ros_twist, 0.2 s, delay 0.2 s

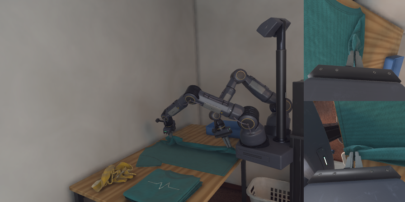R 267 99 831, -33 -18 -93, 90 23 -36, 5. L 659 263 868, 35 -42 -84, 22 -83 51, 4. Base. Camera -644 1426 1404, 78 -60 -15, -62 -78 -8

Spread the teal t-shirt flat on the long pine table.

right_twist: {linear: {x: -0.008, y: 0.027, z: -0.052}, angular: {x: -0.15, y: -0.04, z: 0.07}}
right_gripper: {position: 0.007}
left_twist: {linear: {x: -0.013, y: 0.047, z: -0.095}, angular: {x: -0.18, y: -0.01, z: 0.14}}
left_gripper: {position: 0.006}
cmd_vel: {linear: {x: 0.000, y: 0.000}, angular: {z: 0.00}}
